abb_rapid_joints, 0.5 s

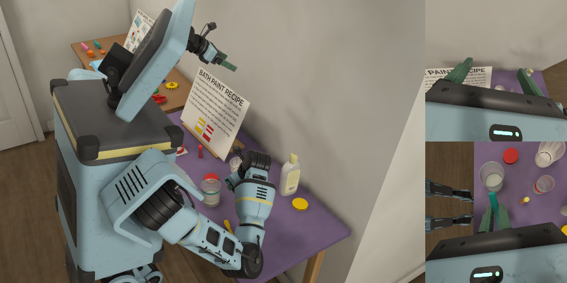R joints 45 17 -42 107 60 -96 136, 384 -13 174, -10 50 -86, 98 22 2, 13. L joints 76 57 -35 115 58 -80 -148, 552 310 488, 80 -16 -58, -20 -98 0, 98. Torso joints 500. Base. Camera -165 -832 1127, 39 69 -61, 87 -49 0
T_ROB_R: MoveAbsJ [44.7,16.5,-41.9,106.8,60.3,-96.4,135.8], vmax, fine, tool0;
T_ROB_R: g_MoveTo 12.5;
T_ROB_L: MoveAbsJ [76.2,56.8,-35.0,115.1,58.5,-80.1,-148.0], vmax, fine, tool0;
T_ROB_L: g_MoveTo 98.3;
Set_torso [500.0];
Set_base [0.0,0.0,0.0];

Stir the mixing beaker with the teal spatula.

T_ROB_R: MoveAbsJ [34.4,16.2,-32.0,122.1,71.5,-90.7,141.6], vmax, fine, tool0;
T_ROB_R: g_MoveTo 0.0;
T_ROB_L: MoveAbsJ [76.2,56.8,-35.0,115.1,58.5,-80.2,-148.0], vmax, fine, tool0;
Set_base [-0.1,0.2,0.0];
